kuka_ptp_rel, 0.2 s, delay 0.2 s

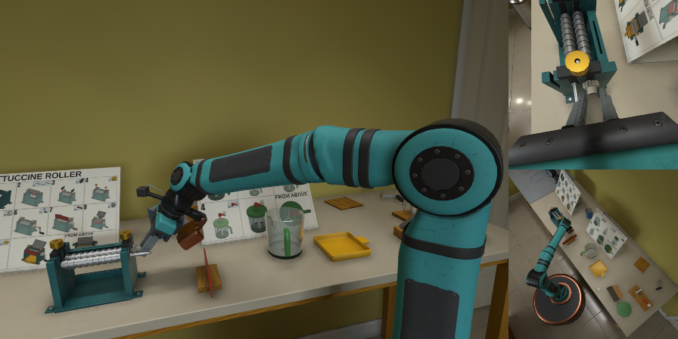R joints -21 -6 111 31 48 109, 620 309 98, 31 53 -79, 94 -29 17, 24. Base. Camera -171 430 472, 84 -49 -23, -51 -86 -3

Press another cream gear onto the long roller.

PTP_REL {A1 0.79, A2 -1.04, A3 -0.61, A4 -0.32, A5 1.83, A6 0.24}
